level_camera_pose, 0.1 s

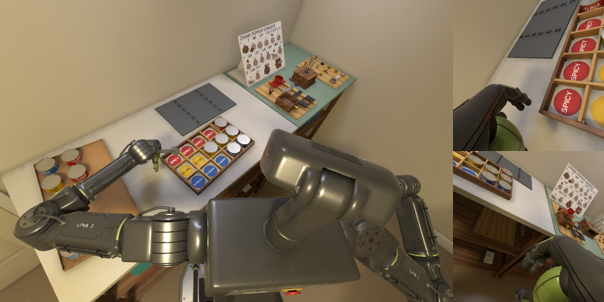R 536 706 404, -6 100 7, -44 -9 89, 28, tips 15 25 124, 24 68 125, 6 69 125, -10 40 66, -22 39 59. L -202 769 506, -1 100 0, 14 0 -99, 82, tips 15 2 124, 24 -95 126, 6 -95 125, -10 -40 66, -21 -39 59. Base. Camera 851, 9 80 60, 99 -12 0
R634677351494600507456491589028t500500500i500500500m500500500r500500500l500500500 L449692377499600500514500401082t500500500i500500500m500500500r500500500l500500500 B500500500

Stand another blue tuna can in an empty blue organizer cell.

R634676351495600507456492589028 L435692369500600499512499401082t500501500
